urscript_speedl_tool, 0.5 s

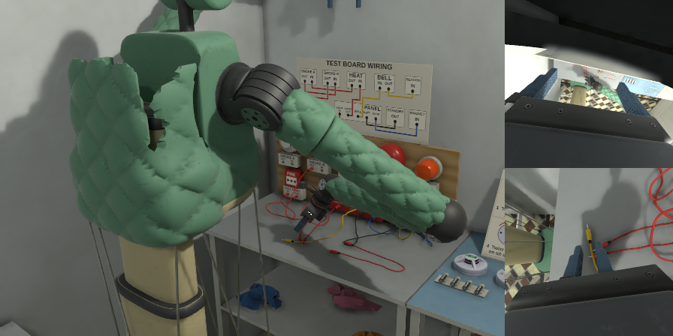R 122 848 1695, -52 82 25, 43 0 90, 24. L 333 108 2016, 0 100 0, 76 0 -65, 110. Camera 921, -2 34 94, 100 6 0

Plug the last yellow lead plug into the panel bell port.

speedl(in_tool([0.002, 0.001, 0.114, -0.02, -0.01, 0.02]), a=5) # right
rq_move(200) # right
speedl(in_tool([0.000, -0.001, 0.000, 0.00, 0.00, 0.00]), a=5) # left
rq_move(0) # left
